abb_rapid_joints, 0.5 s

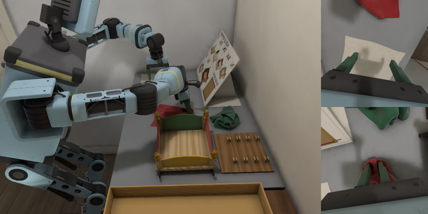R joints 116 1 -98 60 -105 76 -106, 641 -1 796, 25 -6 -97, -22 -98 1, 23. L joints 126 44 -98 98 93 -85 -49, 538 231 871, 0 0 -100, -97 22 0, 90. Torso joints 353. Base. Camera 351 -964 1527, 12 81 -58, 98 -20 -7
T_ROB_R: MoveAbsJ [115.7,1.3,-98.4,59.6,-105.1,76.0,-105.6], vmax, fine, tool0;
T_ROB_R: g_MoveTo 23.3;
T_ROB_L: MoveAbsJ [126.3,43.9,-98.3,98.3,93.2,-84.8,-48.9], vmax, fine, tool0;
T_ROB_L: g_MoveTo 89.9;
Set_torso [353.0];
Set_base [0.0,0.0,0.0];

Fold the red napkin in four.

T_ROB_R: MoveAbsJ [117.4,2.4,-97.3,62.1,-104.0,77.9,-104.4], vmax, fine, tool0;
T_ROB_R: g_MoveTo 27.8;
T_ROB_L: MoveAbsJ [126.3,43.2,-98.2,98.3,93.7,-85.4,-46.3], vmax, fine, tool0;
T_ROB_L: g_MoveTo 81.9;
